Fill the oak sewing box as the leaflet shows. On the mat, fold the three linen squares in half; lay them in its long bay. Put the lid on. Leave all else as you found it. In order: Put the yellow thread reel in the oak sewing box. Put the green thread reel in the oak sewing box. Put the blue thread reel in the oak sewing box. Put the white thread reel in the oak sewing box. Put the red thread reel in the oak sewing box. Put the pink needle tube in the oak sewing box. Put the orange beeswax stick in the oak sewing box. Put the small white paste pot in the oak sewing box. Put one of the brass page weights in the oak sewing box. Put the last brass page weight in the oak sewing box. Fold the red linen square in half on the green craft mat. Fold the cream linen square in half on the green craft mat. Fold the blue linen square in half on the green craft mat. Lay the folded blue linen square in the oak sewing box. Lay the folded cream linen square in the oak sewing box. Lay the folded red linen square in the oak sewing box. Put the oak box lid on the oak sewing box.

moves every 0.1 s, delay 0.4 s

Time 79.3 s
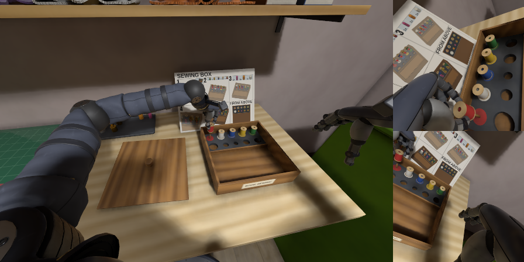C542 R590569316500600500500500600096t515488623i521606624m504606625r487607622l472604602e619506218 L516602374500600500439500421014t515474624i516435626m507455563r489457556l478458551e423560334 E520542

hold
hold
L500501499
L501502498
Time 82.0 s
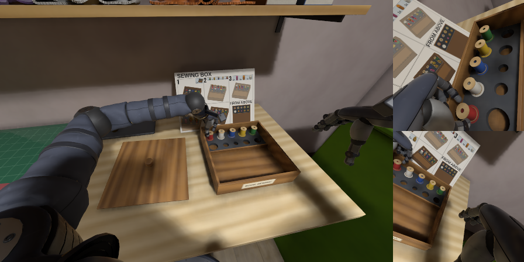C542 R590569316500600500500500600096t515488623i521606624m504606625r487607622l472604602e619506218 L516611374500600500438500421021t515478625i515430626m507456564r489458557l478459551e423565333 E520542

Ll500500502
Lr500500502
Lr500500502
Ll501500501
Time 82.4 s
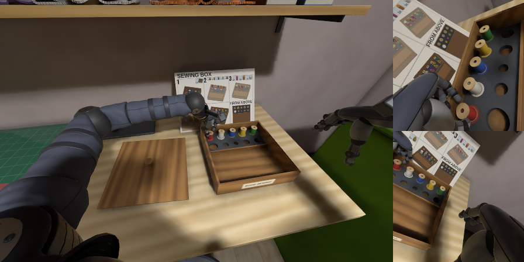C542 R590569316500600500500500600096t515488623i521606624m504606625r487607622l472604602e619506218 L516611374500600500438500421020t515477625i515429625m507456571r490460563l478460557e423565333 E520542

L499497500e498494500
L499492500m500500501
L500486500l500501501
L500481499
L494478500
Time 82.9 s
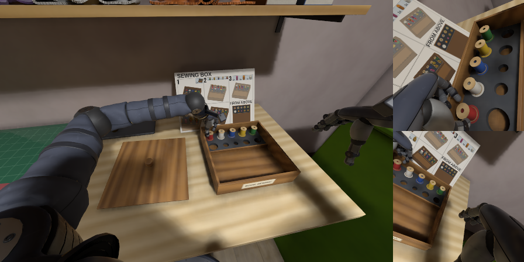C542 R590569316500600500500500600096t515488623i521606624m504606625r487607622l472604602e619506218 L516611374500600500438500421020t515477625i515429625m507457574r490460566l479460559e423565333 E520542

L484477500501500502500
L472481500503501503500t500497500i500501500
L460490499504501505500t500493498i500505499m500500498r500500497l501499498
L453495499504501506500t500498500i500501500m500499500r500500499l500499500
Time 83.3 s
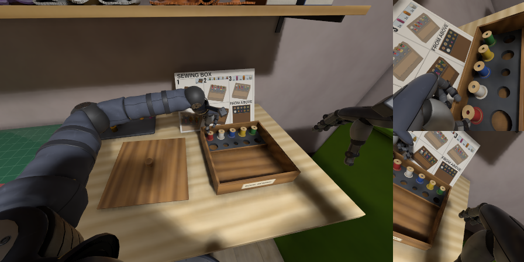C542 R590569315500600500500500600096t515488623i521606624m504606625r487607622l472604602e619506218 L515603374500600500438500421020t515477625i515429625m507457574r490460566l479461560e422561333 E520542

L451497499504501506500t500502500r500500501
L451497500505501506500l500500501e464494479
L451497500505501506500r500500501e465493477
L451497501505501506500
